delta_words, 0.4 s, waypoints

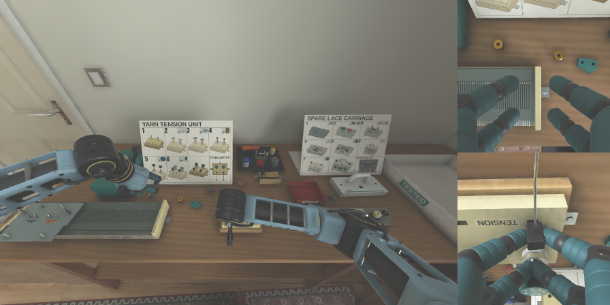R 7 522 284, 1 91 42, -100 0 2, 9, tips 18 -11 129, 19 14 131, -19 4 131, -19 -6 130. L -267 414 309, 0 94 34, 100 1 -1, 27, tips 18 22 131, 19 -22 131, -19 -22 131, -19 22 131. Base. Head 0 40. Camera 598, 0 65 76, 100 0 0

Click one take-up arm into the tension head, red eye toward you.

R down 10 away 1 close 9t500526485i500459469m500462465r500538468 L away 1 close 1t500500500i500500500m500500500r500500500 B500500500
